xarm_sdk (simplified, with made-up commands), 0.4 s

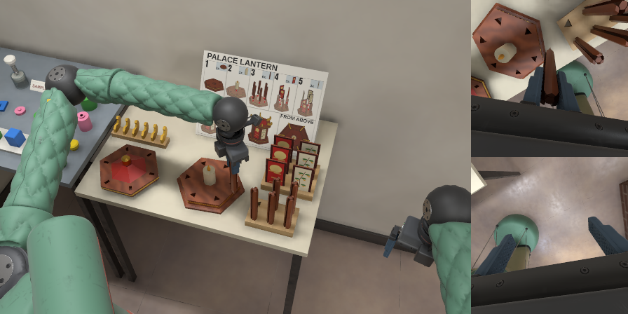R 509 -536 340, 0 0 -100, 0 -100 0, 110. L 632 -19 213, 1 -1 -100, -57 -82 0, 20. Base. Camera -48 -439 1236, 54 33 -78, 50 -87 -2
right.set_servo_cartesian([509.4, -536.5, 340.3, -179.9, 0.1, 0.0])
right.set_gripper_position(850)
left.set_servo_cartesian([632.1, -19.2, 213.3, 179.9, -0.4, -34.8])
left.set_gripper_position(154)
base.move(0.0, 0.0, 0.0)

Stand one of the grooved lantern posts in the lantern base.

right.set_servo_cartesian([509.6, -536.7, 340.2, -179.9, 0.1, 0.0])
left.set_servo_cartesian([620.4, 80.6, 230.3, 179.7, -0.2, -50.5])
left.set_gripper_position(0)
